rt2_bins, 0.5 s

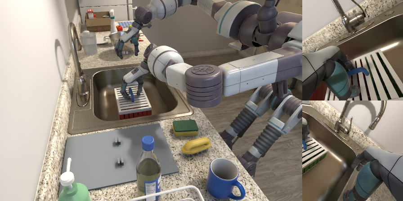R 571 -574 1006, 0 -1 -100, 100 0 0, 80, tips 21 8 154, 30 108 155, 6 108 155. L 652 -287 893, 3 -3 -100, -100 -4 -3, 43, tips 22 -22 152, 30 -86 154, 6 -86 154. Base. Camera 933 648 1496, -32 -77 -55, -92 39 -1

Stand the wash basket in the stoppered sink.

0 128 128 128 128 128 128 83 128 128 128 128 128 128 128 128 128 128 128 134 128 128 128 142 128 127 129 128 123 128 128 122 128 128 128 128
